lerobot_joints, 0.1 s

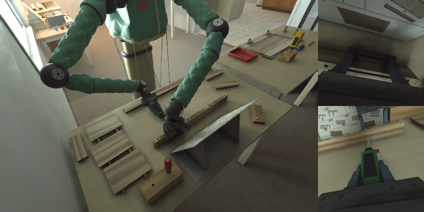R joints 55 54 -121 124 -35 -79 -62, 524 -240 39, 90 2 -44, 3 -100 0, 42. L joints 74 -6 -113 64 86 -65 -105, 735 -276 35, -3 0 -100, 2 -100 0, 86. Torso joints 869. Base. Camera 1155 -610 782, -62 38 -69, 57 82 -7
{"right_j1.pos": 54.5, "right_j2.pos": 54.2, "right_j3.pos": -121.3, "right_j4.pos": 124.2, "right_j5.pos": -35.0, "right_j6.pos": -78.9, "right_j7.pos": -62.4, "right_grip.pos": 38, "left_j1.pos": 74.4, "left_j2.pos": -6.1, "left_j3.pos": -112.5, "left_j4.pos": 64.0, "left_j5.pos": 86.0, "left_j6.pos": -65.1, "left_j7.pos": -105.2, "left_grip.pos": 78, "t1.pos": 868.7, "forward.pos": 0.0, "left.pos": 0.0, "turn_left.pos": 0.0}

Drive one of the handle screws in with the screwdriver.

{"right_j1.pos": 54.4, "right_j2.pos": 54.7, "right_j3.pos": -121.4, "right_j4.pos": 125.1, "right_j5.pos": -35.5, "right_j6.pos": -79.5, "right_j7.pos": -62.8, "right_grip.pos": 29, "left_j1.pos": 74.4, "left_j2.pos": -6.1, "left_j3.pos": -112.5, "left_j4.pos": 63.9, "left_j5.pos": 86.1, "left_j6.pos": -65.2, "left_j7.pos": -104.8, "left_grip.pos": 69, "t1.pos": 868.9, "forward.pos": 0.0, "left.pos": 0.0, "turn_left.pos": 0.0}
